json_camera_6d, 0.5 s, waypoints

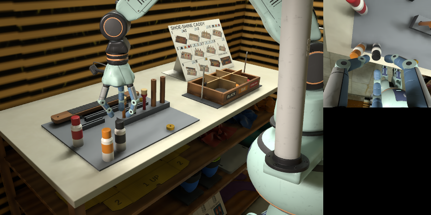R -124 10 881, -1 91 42, 85 -21 49, 40, tips 0 -28 147, 24 14 146, -24 14 147. Base. Camera 527, 2 -90 -43
{"arm": {"position": [-0.124, 0.010, 0.881], "rotation": [-0.534, -0.356, 0.767, 0.846, -0.214, 0.489], "gripper": 0.040, "thumb": [0.000, -0.028, 0.147], "index": [0.024, 0.014, 0.146], "middle": [-0.024, 0.014, 0.147]}, "base": [0.000, 0.000, 0.000]}

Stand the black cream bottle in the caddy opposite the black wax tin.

{"arm": {"position": [-0.128, 0.015, 0.882], "rotation": [-0.534, -0.358, 0.766, 0.846, -0.210, 0.491], "gripper": 0.040, "thumb": [0.000, -0.028, 0.147], "index": [0.024, 0.014, 0.146], "middle": [-0.024, 0.014, 0.147]}, "base": [0.000, 0.000, 0.000]}
